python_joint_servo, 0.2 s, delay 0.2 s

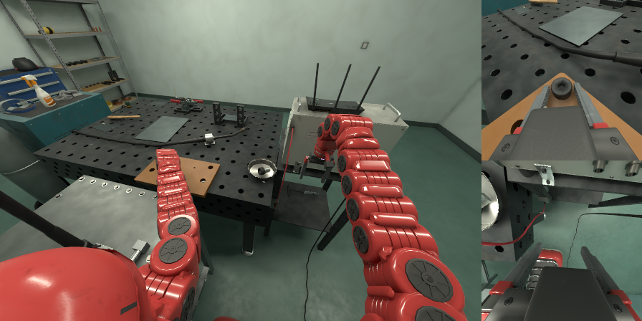R joints 19 34 -13 2 6 -36 9, 719 -158 105, 0 0 -100, 0 -100 0, 80. L joints 4 25 18 2 -8 -12 20, 748 646 34, 51 64 -57, 78 -62 0, 49. Torso joints 606. Camera 169 23 631, 73 19 -66, 25 -97 0
right.servo_j([0.332, 0.602, -0.229, 0.031, 0.112, -0.634, 0.151])
right.gripper.move(0.080)
left.servo_j([0.065, 0.445, 0.320, 0.043, -0.147, -0.205, 0.355])
left.gripper.move(0.049)
torso.move(0.606)

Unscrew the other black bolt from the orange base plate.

right.servo_j([0.321, 0.605, -0.223, 0.028, 0.112, -0.632, 0.150])
left.servo_j([0.203, 0.394, 0.309, 0.117, 0.352, -0.252, -0.152])
left.gripper.move(0.054)
